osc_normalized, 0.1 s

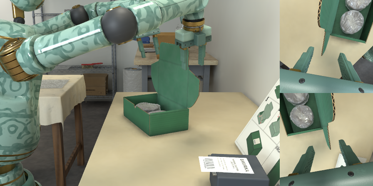R 638 -318 252, 16 19 -97, 99 2 17, 56. L 639 8 250, 16 -18 -97, -99 1 -16, 56. Base. Camera 50 -1196 418, 40 88 -25, 91 -41 0

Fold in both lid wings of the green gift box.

[0.003, 0.001, 0.003, 0.000, 0.000, 0.000, -0.02, 0.002, -0.002, 0.000, 0.000, 0.000, 0.000, -0.02, 0.000, 0.000, 0.000]
